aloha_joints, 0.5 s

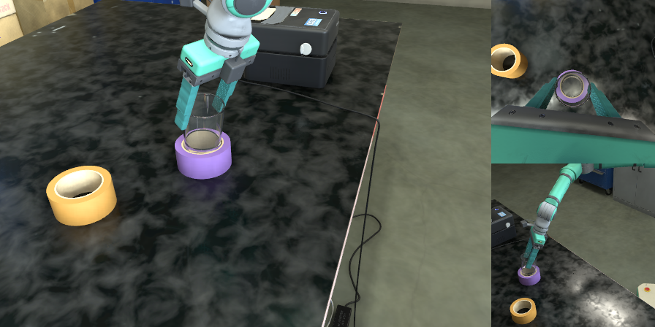R joints 5 89 -107 78 -111 59 -117, 755 389 116, 41 16 -90, 34 -94 -1, 79. Camera 50 608 515, 75 -33 -58, -42 -91 -3
[0.082, 1.553, -1.865, 1.361, -1.945, 1.026, -2.037, 0.62]

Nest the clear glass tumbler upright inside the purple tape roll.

[0.057, 1.532, -1.866, 1.298, -1.904, 1.030, -2.091, 0.54]
